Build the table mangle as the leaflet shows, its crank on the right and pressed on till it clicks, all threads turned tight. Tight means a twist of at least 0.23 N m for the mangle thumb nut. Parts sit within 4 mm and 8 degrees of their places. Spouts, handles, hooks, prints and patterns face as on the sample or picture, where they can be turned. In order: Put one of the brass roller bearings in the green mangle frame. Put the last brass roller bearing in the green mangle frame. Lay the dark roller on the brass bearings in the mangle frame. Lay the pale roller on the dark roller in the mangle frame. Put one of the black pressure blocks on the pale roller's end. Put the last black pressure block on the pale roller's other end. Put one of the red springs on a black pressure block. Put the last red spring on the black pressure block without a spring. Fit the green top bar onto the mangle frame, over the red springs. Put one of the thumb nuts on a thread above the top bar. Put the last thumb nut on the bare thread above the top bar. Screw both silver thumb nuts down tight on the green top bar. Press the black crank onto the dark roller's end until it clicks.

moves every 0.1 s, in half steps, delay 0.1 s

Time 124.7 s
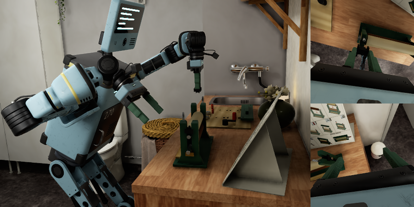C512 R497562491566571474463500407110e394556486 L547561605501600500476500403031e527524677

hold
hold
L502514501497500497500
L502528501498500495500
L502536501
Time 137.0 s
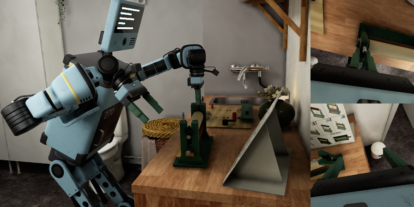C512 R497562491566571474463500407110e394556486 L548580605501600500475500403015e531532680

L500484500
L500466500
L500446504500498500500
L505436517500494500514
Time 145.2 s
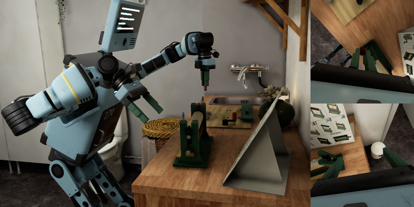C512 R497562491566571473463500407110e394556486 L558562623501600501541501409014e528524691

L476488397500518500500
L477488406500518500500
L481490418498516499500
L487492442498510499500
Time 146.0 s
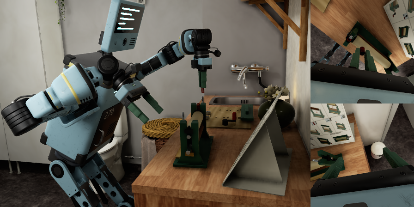C512 R497562491566571474463500407110e394556486 L551558592500600501523501403014e523524660

hold
B501500496
B502500486
B504501471
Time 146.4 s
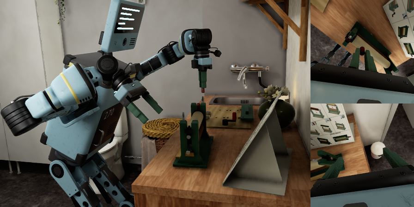C512 R496562490565571473462500408110e394556486 L551558591501600500522500402014e523524660

B507502456
B509502444
B511502436
B512502431
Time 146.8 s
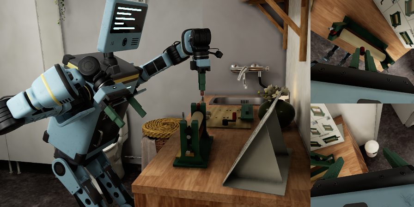C512 R479562480561571464449500414110e379556490 L547558572501600500508500400014e529524647

B512502429
B511502431
B510502436
L500500500498500499500 B508502446
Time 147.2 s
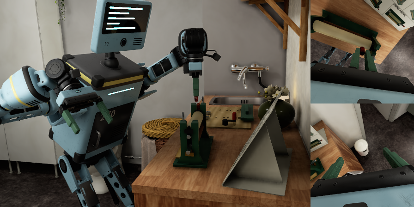C512 R450562470552571452432500427110e355556500 L537558545501600500487501401014e534524622

B506502458
B504501472
B502500487
hold
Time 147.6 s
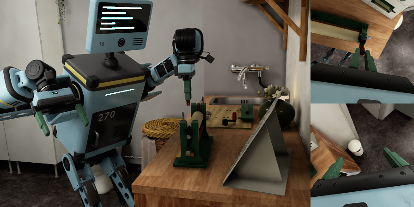C512 R434562467546571446424500435110e341556510 L529558532501600500475500403014e535524607

hold
hold
hold
hold
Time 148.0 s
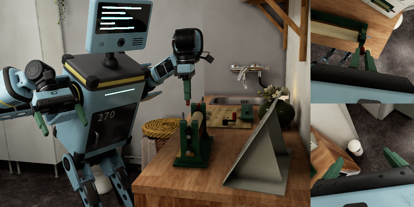C512 R434562467546571446424500435110e340556510 L529558532501600499476500403014e535524606

L502508501
L503514503
L503516503
L501512503
hold
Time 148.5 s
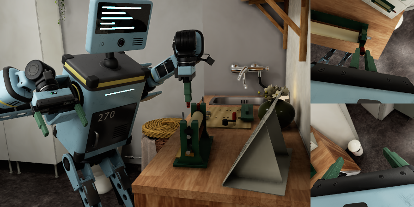C512 R434562467546571446424500435110e340556510 L529560533501600499476500403014e537525607

L500502500
hold
hold
L498512499
L499524497499500502500
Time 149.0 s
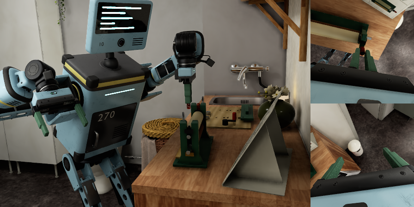C512 R434562467546571446424500435110e340556510 L529561533501600499476500403014e537525607

L501532498
L501534498
L500536500
L500536500
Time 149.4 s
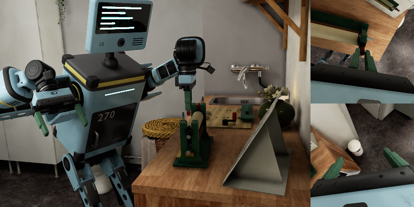C512 R434562467546571446424500435110e340556510 L529569532500600499476499403014e539528607

L500536500
L500534500
L500528500
L500522500
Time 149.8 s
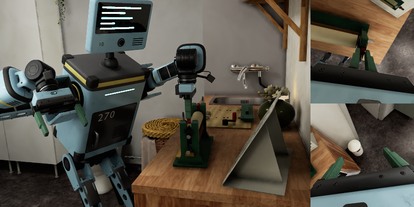C512 R434562467546571446424500435110e340556510 L529576532500600499476499403014e542531608

L500518500
L500514500
L500508500
hold
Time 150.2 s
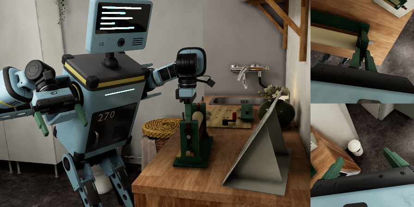C512 R434562467546571446424500435110e340556510 L530580532500600499476499403014e543533608

hold
L500502500500500500517
L500500500
L499486502
L499464502
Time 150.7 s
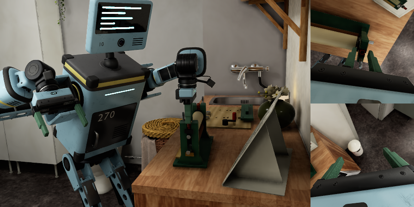C512 R434562467546571446424500435110e340556510 L530579532500600499476499403031e543534608

L502444505500502500500
L510438514500506500506
L528456540500512500500
L543484569500518500500
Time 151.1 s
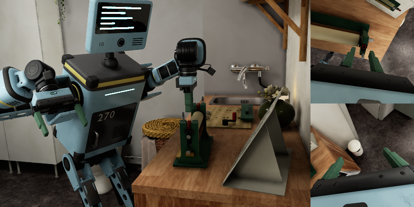C512 R434562467546571446424500435110e340556510 L531568535500600499472499404037e541529609

L553500586500524500500
L558504592500526500500
L557508594502526501500
L557508594502526501500e544510595
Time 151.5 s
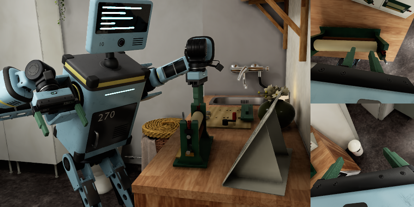C512 R434562467546571446424500435110e340556510 L543568553500600499456499410037e553529626

L559508594500526500500
L557506594500526500500
L557508594502526501500
L559508594503526499500
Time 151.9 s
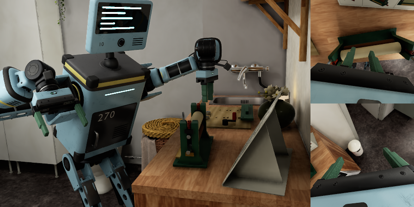C512 R434562467546571446424500435110e340556510 L555570574500600499439499421037e562532647

L558506592501526498500
L558506592500526500500
L557508594502526501500e500520587
L557508594502526501500e495520583
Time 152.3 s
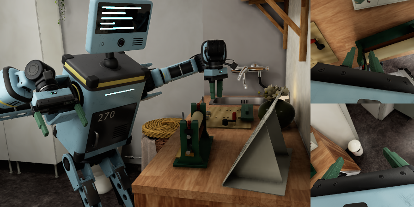C512 R434562467546571446424500435110e340556510 L568571595500600499424499435037e565538667

L558506592500526500500e491524582
L560506592501526498500e487522574
L558508592501526498500
L557508594500526500500
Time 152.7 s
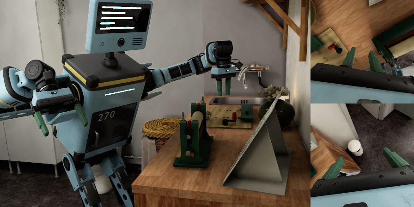C512 R434562467546571446424500435110e340556510 L580573616500600499413500451037e563543684

L558506592500526500500
L559508594503526499500
L560508592503526499500
L560508592501526498500
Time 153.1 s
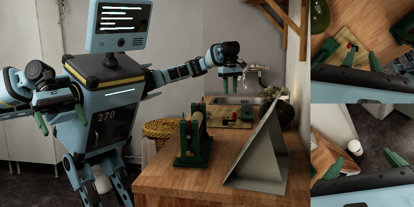C512 R434562467546571446424500435110e340556510 L593575636500600500405500469037e559548698

L558510592501526498500
L557512594501526498500
L558514592501528498500
L558516592501528498500
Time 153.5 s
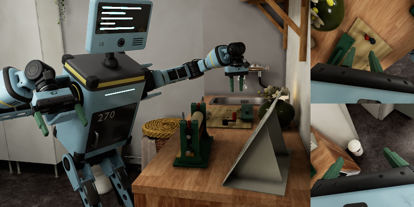C512 R434562467546571446424500435110e340556510 L605577657500600499401500488037e555552706

L558518592502526501500
L558520592503526499500
L558522590501526498500
L557522589501526498500
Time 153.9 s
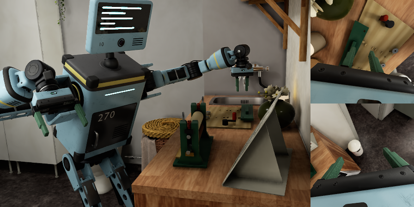C512 R434562467546571446424500435110e340556510 L618581677500600500400500508037e553554709

L553520581501524498500e507492486
L546516571501522498500e511488481
L533510549501516498500e509490482
L519508528503510499500e507492486
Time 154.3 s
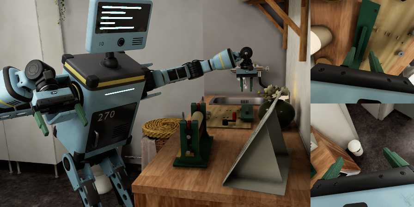C512 R434562467546571446424500435110e340556510 L628586695500600499403500525037e555553706

L511502510
hold
hold
hold
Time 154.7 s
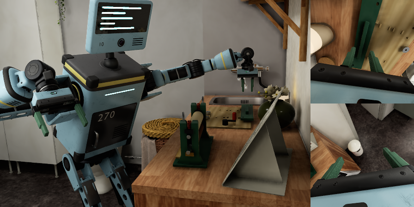C512 R434562467546571446424500435110e340556510 L630586697500600500404500528037e556552705

L500518500500500500494
L500538500
L497558501497500501500
L498570499
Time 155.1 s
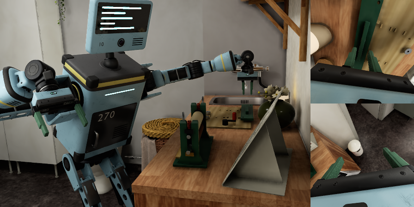C512 R434562467546571446424500435110e340556510 L630592697500600500404500528031e555553706

L498574499
L498572499499500502500
L497560501
L499546502
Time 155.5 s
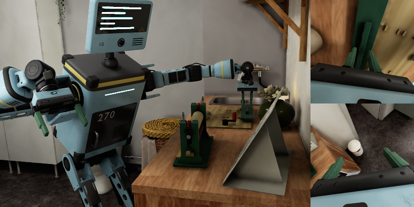C512 R434562467546571446424500435110e340556510 L629608697499600499404499528031e554557708

L500536500
L500528500
L500514500
hold
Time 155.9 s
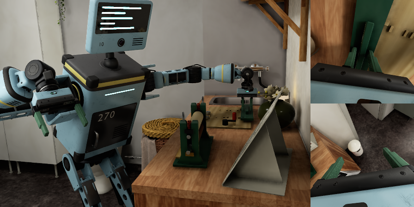C512 R434562467546571446424500435110e340556510 L629615697499600499404499528031e554559708

hold
L500500500500500500476
L500500500
hold
hold
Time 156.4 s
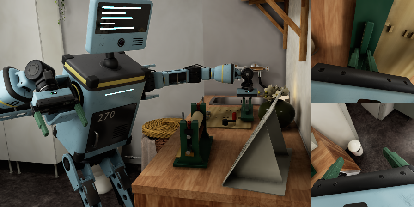C512 R434562467546571446424500435110e340556510 L629615697499600499404499528016e554559708

hold
hold
L500482500
L500464500
L501438498
